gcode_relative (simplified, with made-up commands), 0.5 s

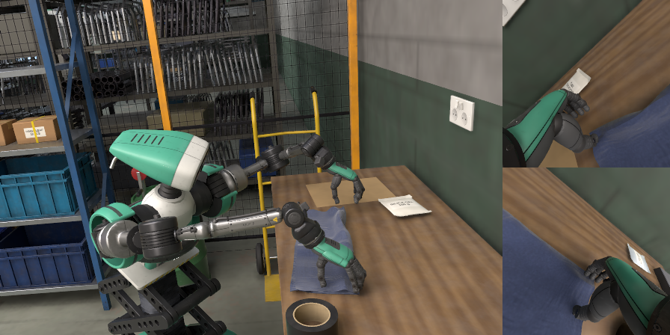R 743 14 16, -1 -1 -100, 87 49 -1, 62, tips 15 9 124, 21 86 125, 4 86 124, -13 86 122, -27 88 110. L 569 399 62, 0 1 -100, -84 -54 -1, 47, tips 15 -16 125, 21 -78 126, 4 -78 126, -13 -78 121, -27 -80 109. Camera 1200 -800 642, -62 72 -31, 77 63 -10

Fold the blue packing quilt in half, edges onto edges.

T1 G91 G1 X-5.6 Y-3.1 Z0.6 A0.0 B0.0 C0.0 S89.1
T1 M100 (thumb) 0.5 -11.3 -1.1
T1 M100 (index) -0.1 8.3 -0.5
T1 M100 (middle) 0.6 11.5 -0.7
T1 M100 (ring) -0.1 7.8 0.1
T1 M100 (little) -0.3 8.1 -2.7
T2 G91 G1 X0.0 Y0.0 Z0.0 A0.0 B0.0 C0.0 S47.0
